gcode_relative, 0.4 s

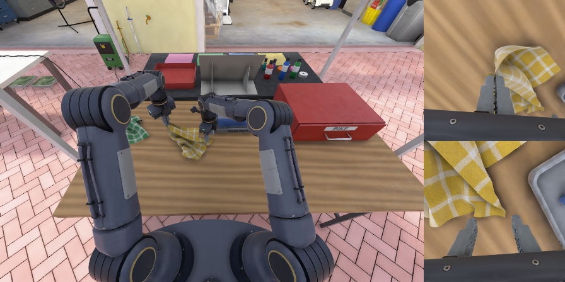R 584 13 58, 0 -1 -100, 89 -45 0, 47. L 589 219 152, 0 0 -100, 71 -70 0, 2. Base. Head 0 52. Camera 50 1 693, 62 0 -78, 0 -100 0

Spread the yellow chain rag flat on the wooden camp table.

T1 G91 G1 X1.7 Y-0.4 Z-1.5 A0.0 B0.1 C13.7 S46.7
T2 G91 G1 X0.0 Y0.0 Z0.0 A0.0 B0.0 C0.0 S0.0
